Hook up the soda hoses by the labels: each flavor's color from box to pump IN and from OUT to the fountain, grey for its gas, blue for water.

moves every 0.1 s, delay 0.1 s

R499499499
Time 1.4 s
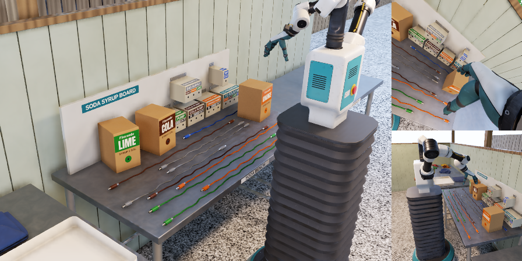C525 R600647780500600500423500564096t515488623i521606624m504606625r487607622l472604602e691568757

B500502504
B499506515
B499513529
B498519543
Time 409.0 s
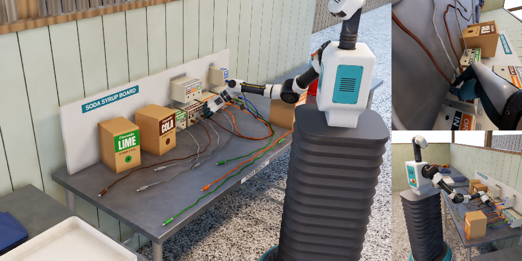C525 R516738801450576541437500423000t520536625i516553626m506545564r490542557l478541552e618684760

Rm500499503l501499502
R493498506i501491497m500500502r500499501
R497498502t496507497i501496498m500500503r500500502l501499502
R502498497t496499498i500505499m500500505r500498503l500499504
R502498497t496494499i499510499m500500506r500498504
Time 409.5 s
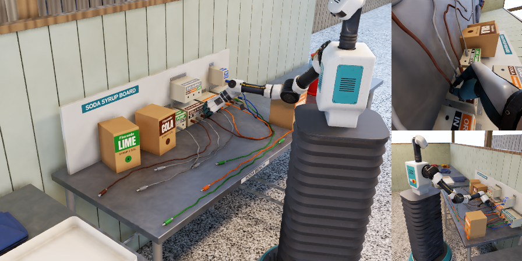C525 R516738801450576542436500423000t518536625i516554626m506544568r490542560l479540555e620685760

R501498497t498492499i499511499m500500502r500498504l500499504
R502493496t499493500m500500502r500500502l500500502
R505488494t499497500i499503500r500500502
R508483493m500500502r500501501
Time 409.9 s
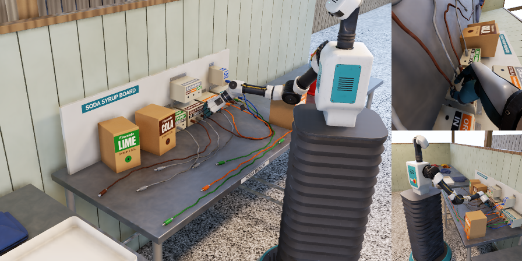C525 R516737801449575542436500423011t515528624i516565625m506544573r490540565l478539559e623686760

R511479491t500501500
R516473487
R519469484
R514478487
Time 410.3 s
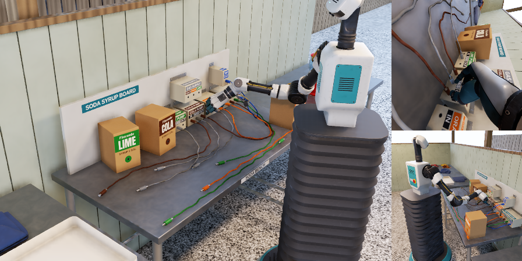C525 R522728796449575542436500423010t515529624i515565625m506544574r490540566l478539559e634686764

R505491494
hold
hold
hold
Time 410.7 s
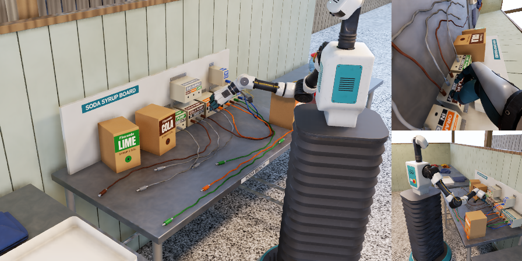C525 R524724794449575542436500423010t515529624i515565625m506544574r490540566l478539559e636686765

hold
R501498499 B502503502
B509513509
B518526517
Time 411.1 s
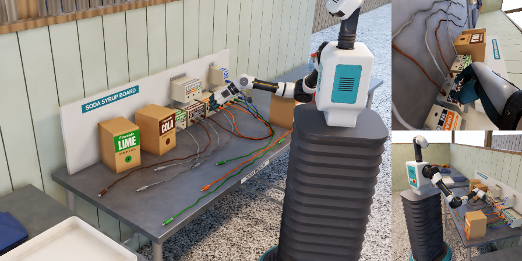C525 R523724794449575542437500423010t515529624i515565625m506544574r490540566l478539559e634686763

B525537524
B528543528
B528543528
B525538525
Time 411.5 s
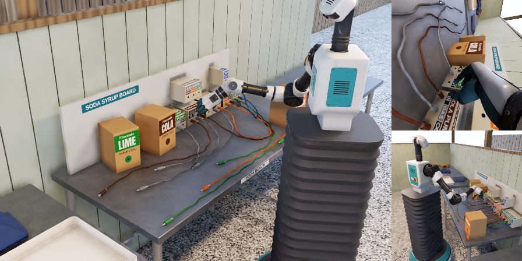C525 R500724768446575538443500418010t515529624i515565625m506544574r490540566l478539559e612686746

B518527518
B509513509
hold
hold
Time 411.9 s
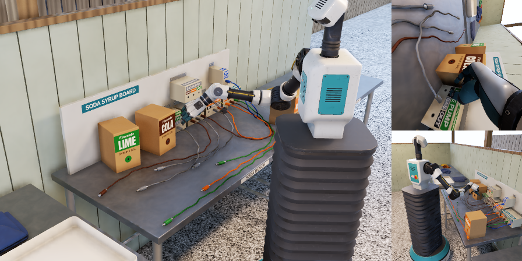C525 R488724753445575536446501416010t515529624i515565625m506544574r490540566l478539559e604685739

hold
hold
hold
hold
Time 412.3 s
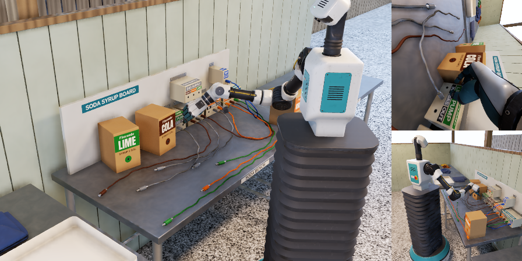C525 R489724755444575535446500416010t515529624i515565625m506544574r490540566l478539559e604686739

hold
hold
hold
hold
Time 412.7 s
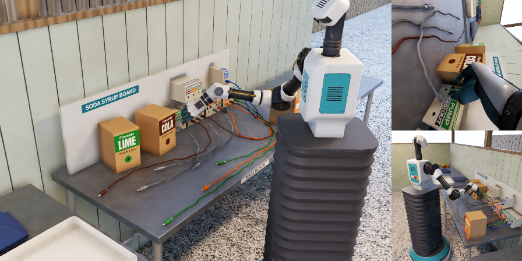C525 R489724754445575536446500416010t515529624i515565625m506544574r490540566l478539559e604686739

R512499486500492500500
R523501473500485500500
R528502468500482500500
R528501468499481500500
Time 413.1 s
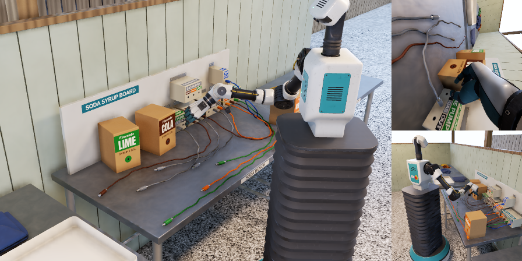C525 R495725748440575528458500409010t515529624i515565625m506544574r490540566l478539559e611684743

R528502468499481500500
R527502468499481500500
R527502468499481500500
R527502469499481500500
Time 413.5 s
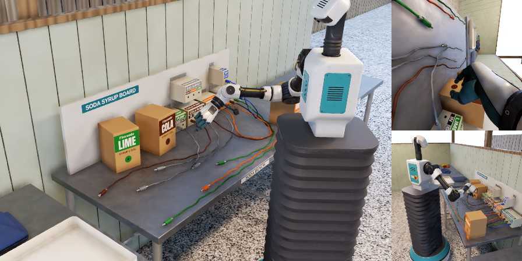C525 R506726734435575510484499401010t515529624i515565625m506544574r490540566l478539559e618680747

R527502469499481500500
R526502468499481500500
R526502468499481500500
R526502469499481500500
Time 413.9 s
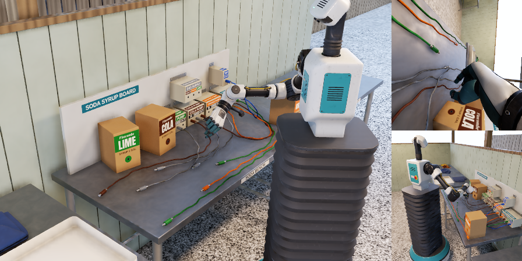C525 R516727722434575493509499400010t515529624i515565625m506544574r490540566l478539559e622678749

R525504469500481500500
R525506469500481500500
R522511472499482499500
R519516476499484499500
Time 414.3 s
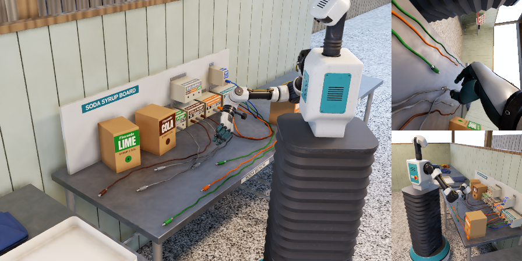C525 R527729708438574475536499407010t515529624i515565625m506544574r490540566l478539559e624681746

R513519483500488500500
R507518490500493500500
R503515495
R501512498
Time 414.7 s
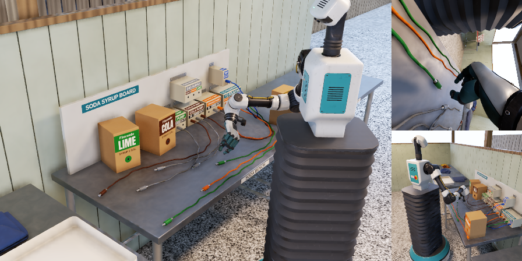C525 R533737700443574463552498415010t515529624i515565625m506544574r490540566l478539559e624689737

R500506499
R500501499
R500499499
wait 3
R499499499
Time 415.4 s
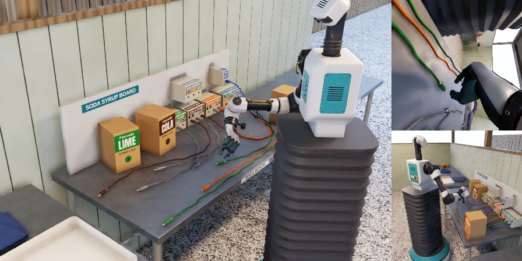C525 R534741700444574463552497415010t515529624i515565625m506544574r490540566l478539559e623691735

hold
R499499499
hold
hold
R500507500t500502500i500499500
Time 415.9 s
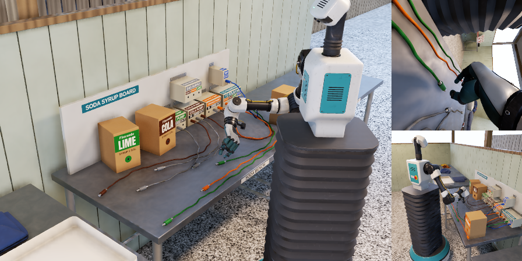C525 R534741700444574463552497415010t515529624i515565625m506544574r490540566l478539559e623691735

R500515500t501506499i501494499m500500498r500500499l501500499
R499517500t500502500i500499500m499500500r499500500l501500500
R499514500t501506499i501494499m500500499r500500499l500500499
R500511500t500497501i500502501m500500501r500500501l500500501
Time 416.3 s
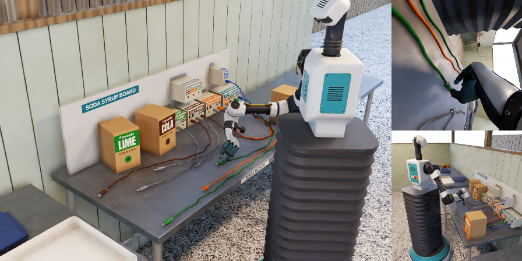C525 R533748700444574463552497415005t515533624i516562625m506544573r490540565l479539559e622693731

R501508500
R500505499i499503501
R500504499
R500503499
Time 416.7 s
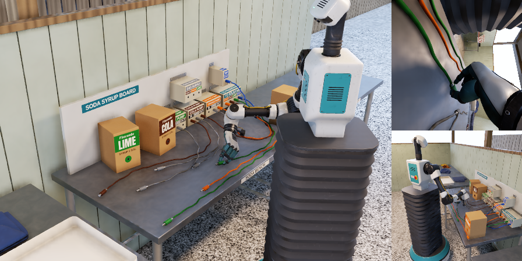C525 R533750700444574463552497415008t515530625i515563625m506544574r490540566l479539560e621694729

R500503499
hold
hold
Rt502506500i501495500
hold
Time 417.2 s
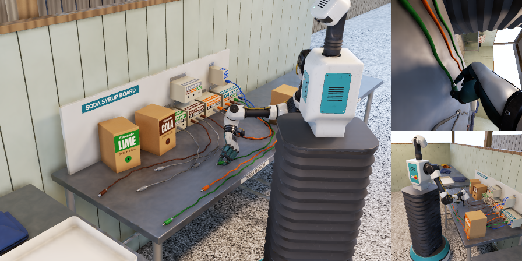C525 R534751700444574463552498415008t514530624i515563626m506544574r490540566l479539560e621695729

Ri501494500
Rt501502499i500497499
Rt502512496i502487495m500500499r500500499l500500499
Rt503523491i504477490m500500497r500500497l500500497
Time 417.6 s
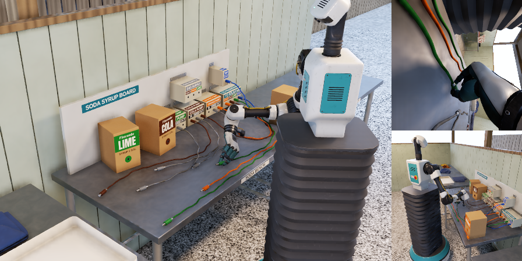C525 R534751700444574463552497415004t514533625i515561626m506544574r490540566l479539560e621695729

Rt504530487i506470486l501500497
Rm500500497r500500497
Rm500500497r500500497l501501497
Rt505528488m500500497
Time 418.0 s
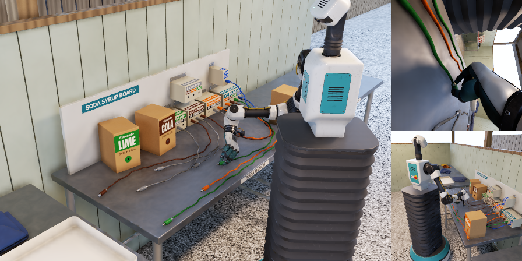C525 R534751700444574463552497415001t514536624i516560625m506544571r490540563l479539557e621695729

Rm500500497r500500497
R499497500m500500497r500500497l500500498
R498480500
R496461499t504525490i505474489m500500497r500501497l500500498
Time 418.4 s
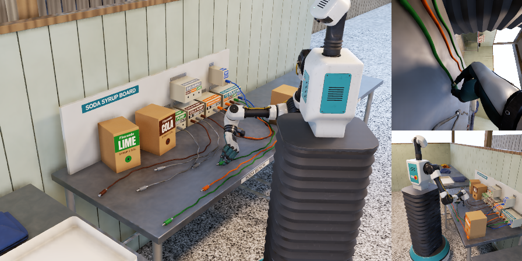C525 R533750700444574463552497415001t514536624i516560625m507544567r491540559l479540554e622694730

R496455499501506500500t502517494i503482493m500500497l500501498
R495457497501512500500t502513496i502485495
R494459496500516500500t503515495i503483494m500501498r499501499
R492459497500518500500t503519493i504480492m500501498l500501499
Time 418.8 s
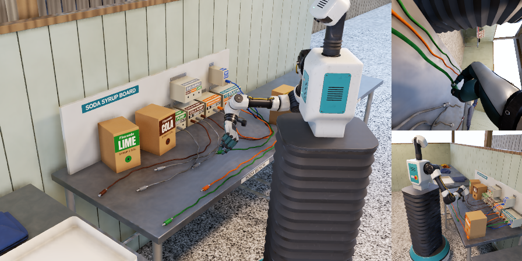C525 R531733700440575471542498409002t514535624i516560626m507544564r491541557l479541552e626685741

R490461500500519500500t503522491i504478491r499501499
R488464504500518501500t504525490i504475489r500502499
R485471513500518501500t505527488i504473487
R482478521500519500500t505528487i505471486
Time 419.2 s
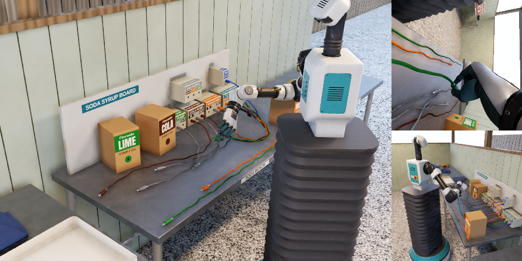C525 R527717702434574488516499401002t513535624i516560625m507545562r490543556l478542551e629674751

R480487527500519500500
R480493529500519500500
R480497531501519500500
R480498532501519501500
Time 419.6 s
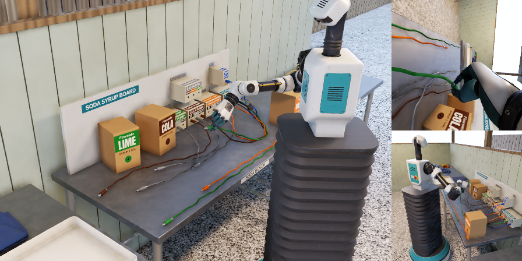C525 R519712715434575506489498401002t513536624i516560625m507545562r490543556l478542551e628669755

R481500532501519501500
R482503531501518500500t507528488
R484507532501518500500
R485510532501519500500
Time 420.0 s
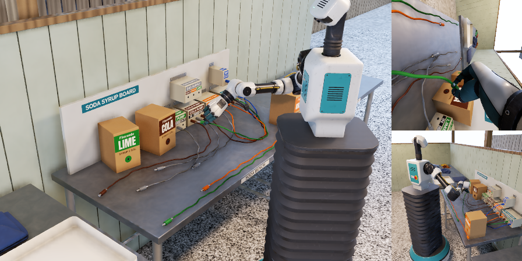C525 R511713730438575524463499407002t513536624i516560625m507545562r490543556l478542551e626675751

R486514531501519500500
R488516530501518500500
R489520534501513500500
R489522536501507500500
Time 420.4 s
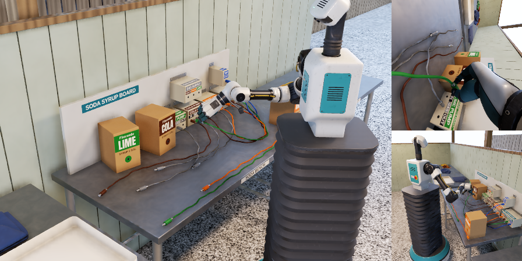C525 R506720745447575540440500420002t513536624i516559625m507545562r490543556l478542551e623683744

R488524538t507525490i504475489
R488526536t507527488i504473487
R489528531t507525490i504475489
R489527523t507527488i505473487
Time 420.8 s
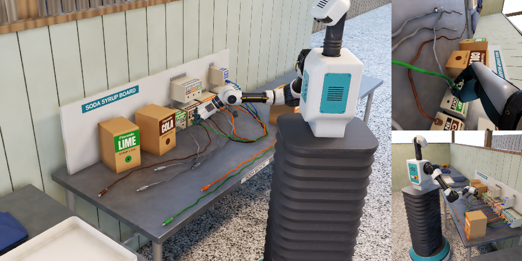C525 R502730760448575542437500423002t514535624i516560625m507545562r490543556l478542551e618683744

R489520515500501500500t507528488i504471486
R488511510
R489504507i505472487
R491501506t504521492i503479491
